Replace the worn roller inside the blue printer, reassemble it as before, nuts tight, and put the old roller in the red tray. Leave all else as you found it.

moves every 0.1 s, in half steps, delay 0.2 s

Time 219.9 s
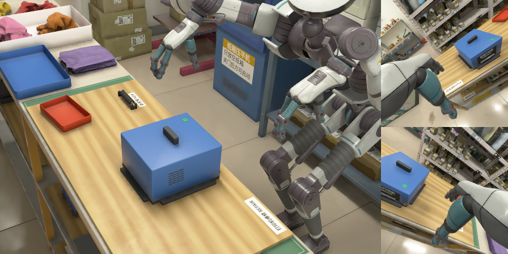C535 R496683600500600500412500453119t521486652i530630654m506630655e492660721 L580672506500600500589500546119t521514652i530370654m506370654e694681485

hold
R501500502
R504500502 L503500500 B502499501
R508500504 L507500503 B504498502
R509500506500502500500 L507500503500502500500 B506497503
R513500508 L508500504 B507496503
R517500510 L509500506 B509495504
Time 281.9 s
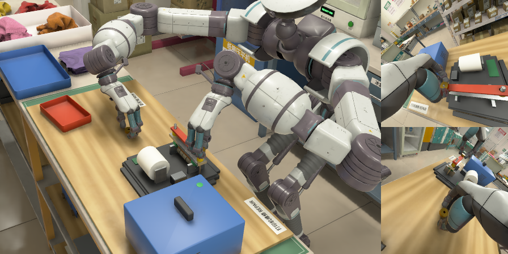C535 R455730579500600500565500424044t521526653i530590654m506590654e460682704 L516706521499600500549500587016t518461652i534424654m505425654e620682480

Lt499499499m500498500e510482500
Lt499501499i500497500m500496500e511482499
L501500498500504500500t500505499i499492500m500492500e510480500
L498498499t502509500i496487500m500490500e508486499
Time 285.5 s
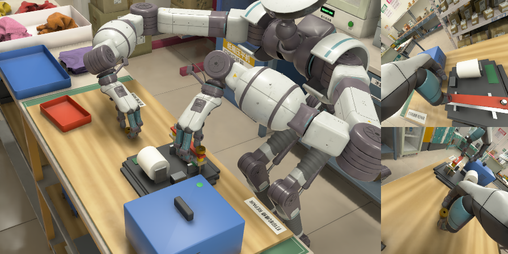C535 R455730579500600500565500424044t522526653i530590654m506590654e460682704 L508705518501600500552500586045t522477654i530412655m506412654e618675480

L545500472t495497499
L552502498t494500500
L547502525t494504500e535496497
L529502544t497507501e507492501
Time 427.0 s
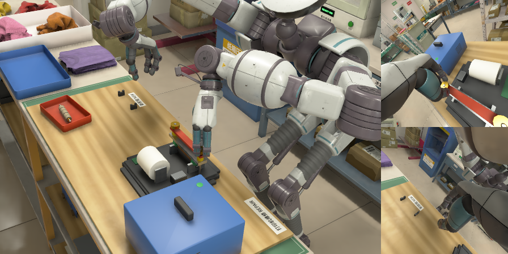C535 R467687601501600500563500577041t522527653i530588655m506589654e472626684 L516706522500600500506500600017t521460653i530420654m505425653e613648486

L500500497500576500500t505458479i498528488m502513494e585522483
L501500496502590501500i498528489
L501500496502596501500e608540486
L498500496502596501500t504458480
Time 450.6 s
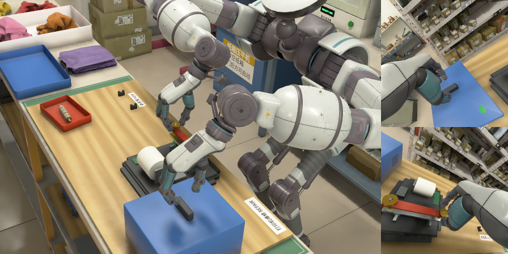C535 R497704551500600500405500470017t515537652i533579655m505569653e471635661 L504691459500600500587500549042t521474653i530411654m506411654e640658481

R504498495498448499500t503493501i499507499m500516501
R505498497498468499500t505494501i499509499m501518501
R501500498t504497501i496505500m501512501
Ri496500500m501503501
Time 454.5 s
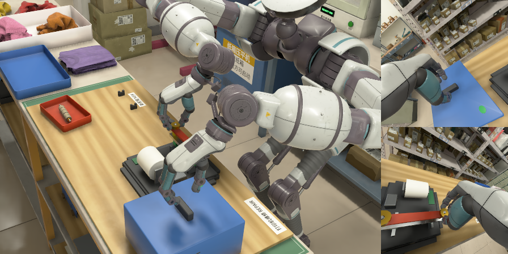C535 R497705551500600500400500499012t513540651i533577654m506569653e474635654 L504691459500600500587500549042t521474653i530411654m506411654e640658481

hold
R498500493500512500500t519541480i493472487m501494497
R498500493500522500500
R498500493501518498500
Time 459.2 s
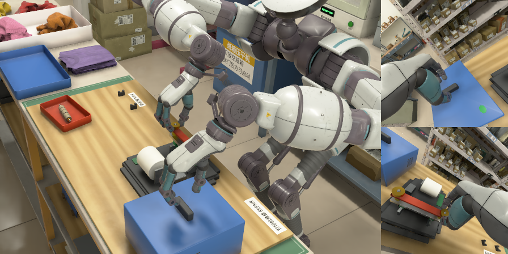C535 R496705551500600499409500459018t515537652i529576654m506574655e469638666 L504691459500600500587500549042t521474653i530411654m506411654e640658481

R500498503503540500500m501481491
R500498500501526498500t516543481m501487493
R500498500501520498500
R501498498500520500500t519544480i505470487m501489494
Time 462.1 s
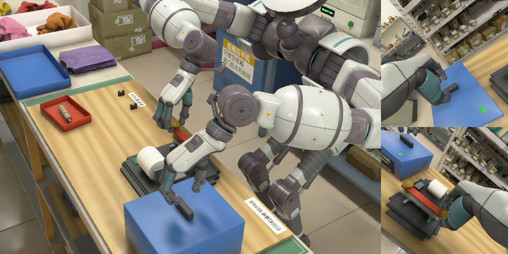C535 R496704551500600500425500434032t521533653i530585655m506585654e466642673 L504691459500600500587500549042t521474653i530411654m506411654e640658481

Rt500499500i500499500m500496500
Rm500496500
Ri500500499m500496500
Rm500495501
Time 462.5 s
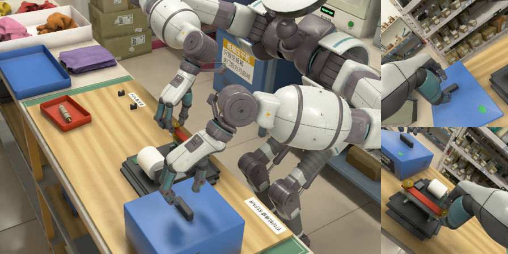C535 R496705551500600500425500434024t521536654i530580655m506580654e466642673 L504691459500600500587500549042t521474653i530411654m506411654e640658481

Rm500495500
Rm500495500
Rt501508498i500496499m500498498
Rt502520495i499489497m500494497
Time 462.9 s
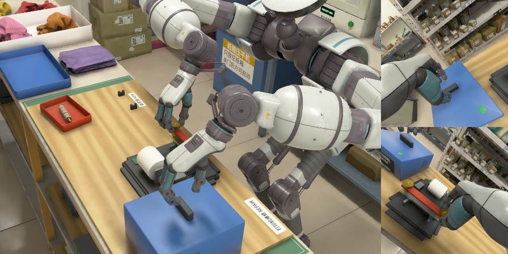C535 R496705551500600500425500434023t521534653i530581654m506574655e466642673 L504691459500600500587500549042t521474653i530411654m506411654e640658481

Rt502522493i499487496m501494496
Rt502525492i499485495m501492496
Rt503528490i500482494m501490496
Rt503530489i500480493m501489495
hold
R498498499500512500500
R498498499500532500500e512480469
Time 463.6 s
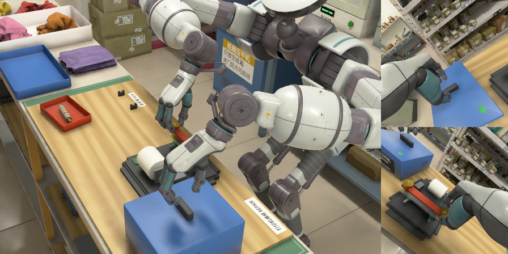C535 R496705551500600500425500434018t522538653i531579654m506573654e466642674 L504691459500600500587500549042t521474653i530411654m506411654e640658481

R498498499500548500500
R500498500502554501500t505535486i498479492m500488494
R499500502502556501500t509539483i498477491m500485493e521478442
R499500502502556501500t512543481i498475490m500482492
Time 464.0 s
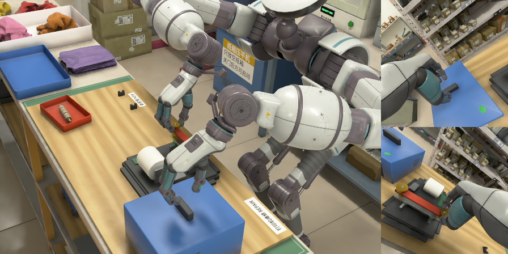C535 R496705551501600499413500450018t518538653i531578654m506574654e468640668 L504691459500600500587500549042t521474653i530411654m506411654e640658481

R499498502502548501500t514543481m501481491
R499498502502532501500t515542481m501484492
R500498500501522498500t517542481m501488494
R500498500501520498500e511490480
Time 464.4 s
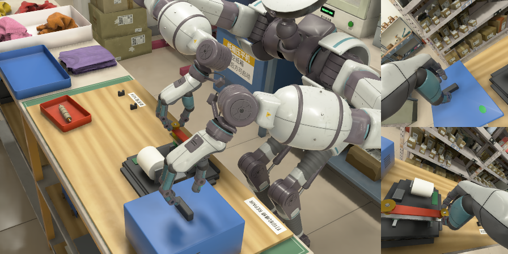C535 R496705551500600499401500486014t513539652i530576653m505571653e472637657 L504691459500600500587500549042t521474653i530411654m506411654e640658481

R500500500500500500500
Rt520542481m501489495
R499500502500496500500
Rt520542481i499474489
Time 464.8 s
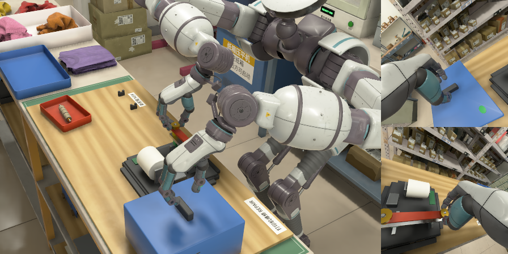C535 R496705551500600499400500497014t512539651i530576653m505570653e473635655 L504691459500600500587500549042t521474653i530411654m506411654e640658481

R500500500
Rt519539484i500477490m501491496
Rt509519495i501489496m501496498 L500516500500498500500
Rt500500499i501500500m501500500 L501538498
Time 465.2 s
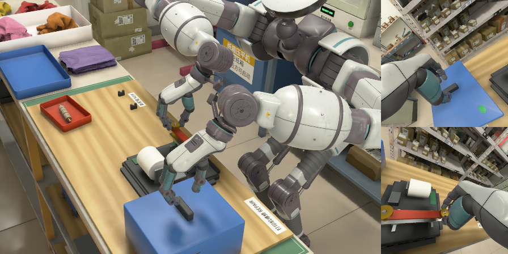C535 R496705551500600499400500493014t513539652i528577654m505570653e473636655 L504691459500600500587500549042t521474653i530411654m506411654e640658481

Rt499499500i499500500m500501500 L501554498500498500500
Rt500499500i499500500m500501500 L501554498
Rt501500500i499501500 L500538500500498500500
Rt501499500i499502500m500502500
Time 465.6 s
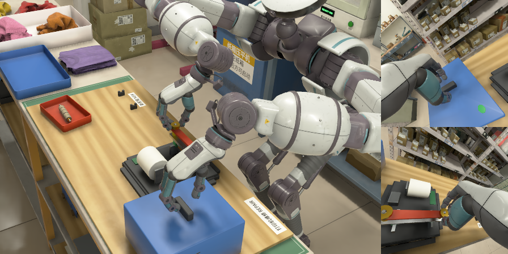C535 R496705551500600499400500493017t512537651i530579654m505571653e473636655 L504698459500600500587500550042t521474653i530411654m506411654e641661481

Rt503495500i499506500m500508500 L502502501
Rt506491501i500511500m500516500
Rt507490501i500514500m501518501 L500500500
Rt506494501i501508501m501511501
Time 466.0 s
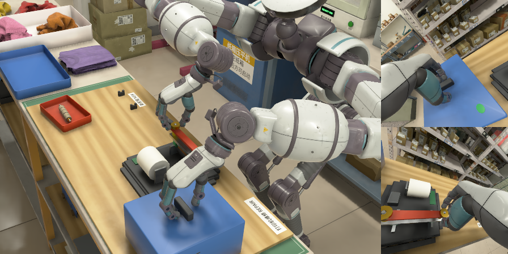C535 R496705551500600499400500494022t513535652i529581654m505574653e473636655 L504702459500600500586500551042t521474653i530411654m506411654e641662480

Ri501502501 Lt500497500i500503500m500503500
R500500500500502500500i500498500 Lt500496500i500504500m500504500
Ri500497500m500499500 Lt500496500i500504500m500504500
R500498500500502500500i500497500 Lt500496500i500504500m500504500
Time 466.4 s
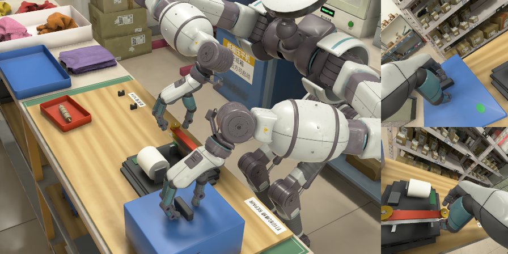C535 R496705551500600499400500494045t520526653i530593655m506590654e473636655 L504703459500600500586500551041t521473653i530411654m506411654e641662480

R499486502 Lt500496500i500504500m500504500
R499468502 Lt500496500i500504500m500504500
R490456515500496500500 Lt500496500i500504500m500504500
R479454537500490500500 Lt500496500i500504500m500504500
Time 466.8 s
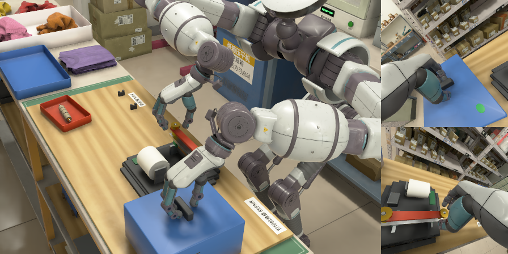C535 R496704551500600499400500495043t521526653i530590655m506589654e473635655 L504703459500600500586500551031t522468653i530417654m506417654e641662480

R463462563500484500500 Lt500496500i500505500m500504500
R452474582501478498500 Lt500496500i500499500m500499500
R445480592501474498500e478512636 Lt500496500i500499500
R444482593500474500500e486516640 Lt500496500m500498500
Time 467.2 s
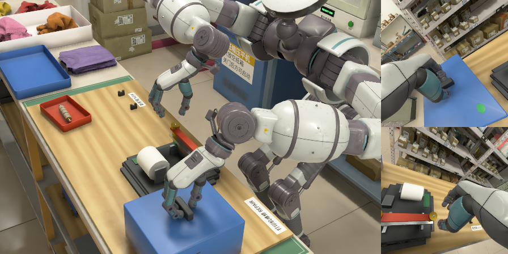C535 R492695558500600499401500488043t521526653i530589655m506589654e471633666 L504703459500600500586500551022t522463653i530420655m506421654e641662480

R446482593500474500500e492524642 Lt499496500
R446484593501474498500e499532640 Lt499496500
R445484592501476498500e504542633 Lt500496500
R445484589500476500500e506560625 Lt500496500
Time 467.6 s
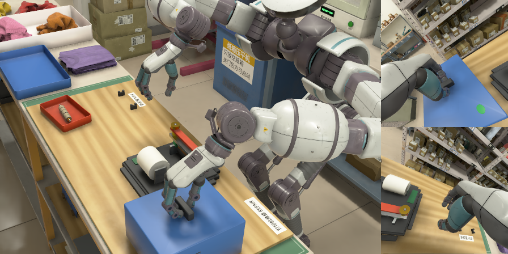C535 R480691578500600500405500469043t521526653i530589655m506589654e468637696 L504702459500600500586500551019t522459653i530420655m506419654e641662480

R453486575500480500500e507558603 Lt500498499i500503499m500501500
R465492557501484498500e511538576 Lt501489496i500508498m500504499
R481494531 Lt502481493i499514496m500507498
R493498512500498500500 Lt503478492i499514496
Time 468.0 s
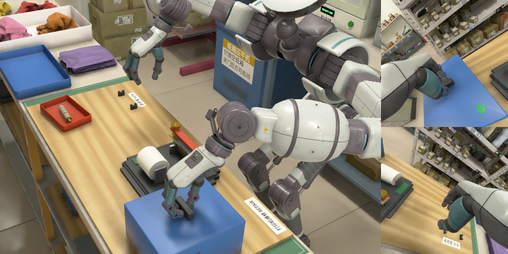C535 R469688597500600500412500453043t521526653i530589655m506589654e469648722 L504702459500600500586500551016t521456654i530420655m506419654e641662480

Li499514495m501506497
Li500514496m501506498
hold
L500486500e499490502
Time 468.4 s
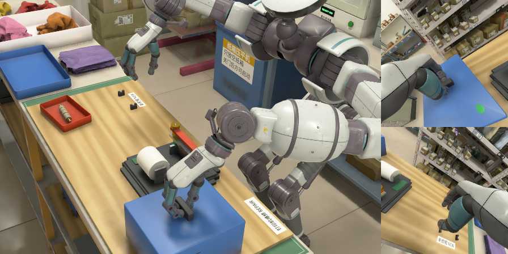C535 R467687601500600500414500450043t521526653i530589655m506589654e470650728 L504703459500600500586500551013t521455653i530422654m505422654e641662480

L500466500e498480503
L502432501
L502402501
L500384503e484462508
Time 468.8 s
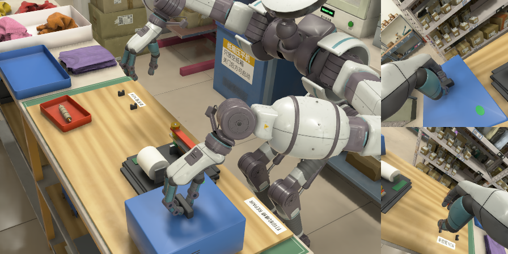C535 R467687601500600500414500450043t521526653i530589655m506589654e470650728 L504698459501600500586499551012t521455653i530422654m506421654e641661481

L499382504e480456509
L497396520e481468508
L495420542e476482504
R500500500 L491452569
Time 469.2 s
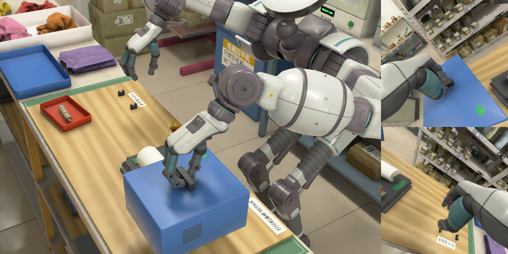C535 R467687601500600500413500450043t521526653i530589655m506589654e470650728 L504678459500600500586500551012t521455653i530422654m506421654e638653482

L486478594
L482492609
L481498613e483484505
L483500614e475482506
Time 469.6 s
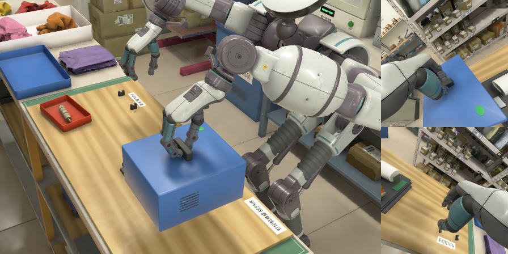C535 R466687601500600500413500450043t521526653i530589655m506589654e470650728 L502667476500600500586500551012t521455653i530422654m506421654e634650483

L484498613e463502501
L484498613e460502502
L483500612e458486508
L483498612e456478511
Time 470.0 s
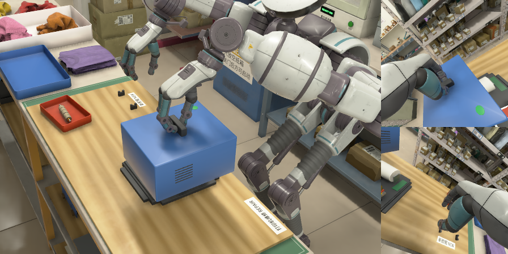C535 R467687601500600500413500450043t521526653i530589655m506589654e470650728 L498667500500600499586500551012t521455653i530422654m506421654e629648483

L483498612e452478513
L485498596e456478513
L489498571e468482511
L494498539e482490506
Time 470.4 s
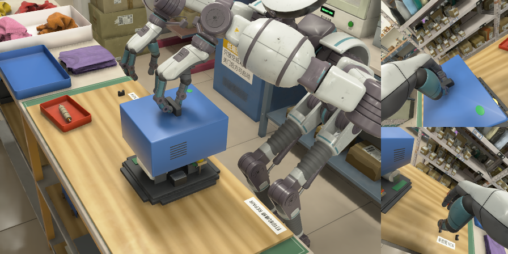C535 R467687601500600500413500450043t521526653i530589655m506589654e470650728 L495667523500600500586500551012t521455653i530422654m506421654e619645485

L499498514e493496502
hold
hold
L500500500
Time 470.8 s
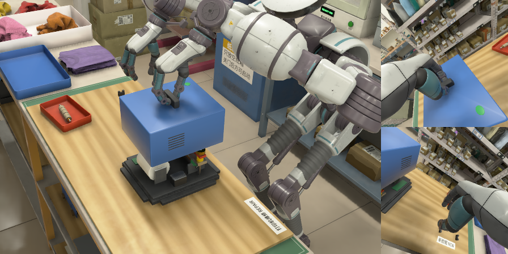C535 R466687601500600500413500450043t521526653i530589655m506589654e470650728 L494667531500600500586500551012t521455653i530422654m506421654e614642487

L500514500500498500500
L500532500500496500500t504480493i499514495m500507497
L500552500
L498562499e507524491
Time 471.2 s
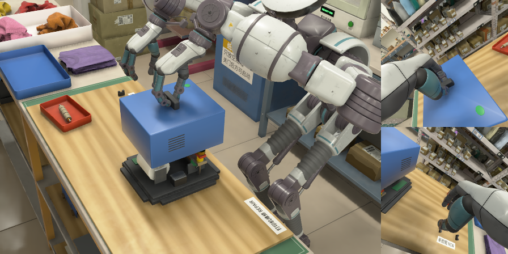C535 R466687601500600500413500450043t521526653i530589655m506589654e470650728 L494670531501600500586500551012t521455653i530422654m506421654e614643487

L500568500e507526491
L500566500e507526491
L500566500e503526492
L500562500e503526492
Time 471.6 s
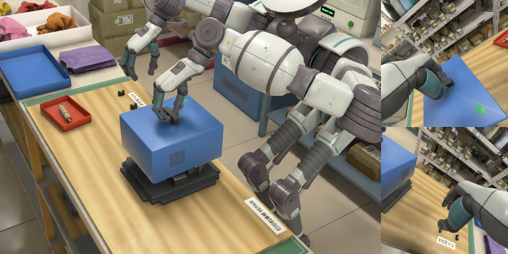C535 R466687601500600500413500450043t521526653i530589655m506589654e470650728 L494682531501600500585499552012t521455653i530422654m506422654e615648485

L500550500e502522494
L500536500
L502522501
L502516501
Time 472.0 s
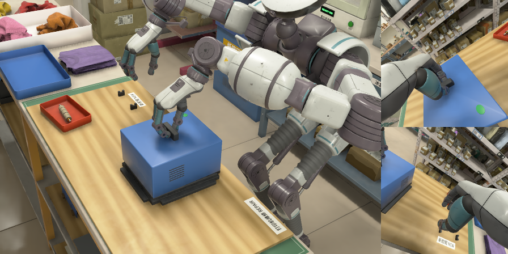C535 R466687601500600500413500450043t521526653i530589655m506589654e470650728 L494695531501600500585499552012t521455653i530422654m506422654e615654484

hold
hold
L500502500500498500500
hold
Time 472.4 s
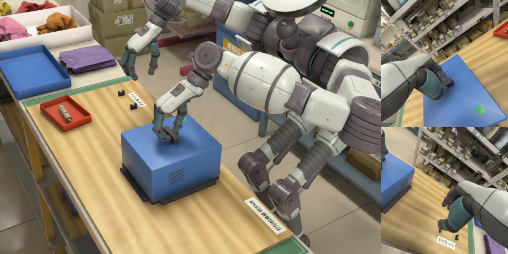C535 R467687601500600500413500450043t521526653i530589655m506589654e470650728 L494699531500600500585500552012t521455653i530423654m506422654e615656483

hold
L500498500
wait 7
Lt503481493i500513496
L500502500t502491497i500506498m500503499
L499504502500502500500t500501500i499500500m500500501
Li500499500m500499500
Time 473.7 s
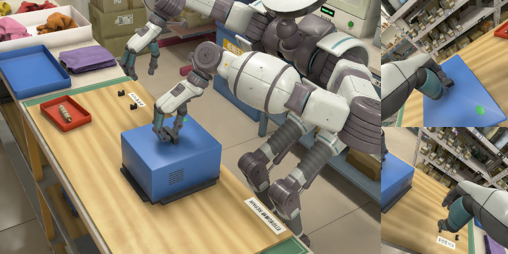C535 R467687601500600500413500450043t521526653i530589655m506589654e470650728 L494699531500600500585500553012t521455653i530423654m506422654e615656483

L500502500500502500500i500499500
L500502500500502500500t501500500i500499500m500499499
L500502500500504500500t500501500i500499500m500498500
Lt500506500i500495500m500494500
